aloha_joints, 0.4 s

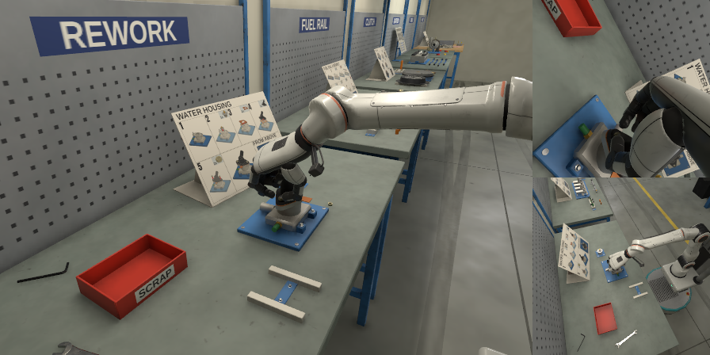R joints 6 7 93 -20 46 -32, 691 -98 979, 6 -35 -94, 98 19 -1, 7, tips 27 44 156, 25 84 156, 9 61 106, -14 57 94, -30 55 85. Torso joints 327. Base. Camera 350 587 1396, 44 -79 -43, -88 -48 0
[0.112, 0.121, 1.622, -0.354, 0.804, -0.553, 0.05, 0.027, 0.044, 0.156, 0.025, 0.084, 0.156, 0.009, 0.061, 0.106, -0.014, 0.057, 0.094, -0.030, 0.055, 0.085, 0.327, 0.000, 0.000, 0.000]

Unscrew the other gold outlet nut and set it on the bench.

[0.146, 0.078, 1.674, -0.311, 0.784, -0.602, 0.01, 0.024, 0.050, 0.154, 0.025, 0.084, 0.156, 0.009, 0.061, 0.106, -0.014, 0.057, 0.093, -0.030, 0.055, 0.085, 0.327, 0.000, 0.000, 0.000]
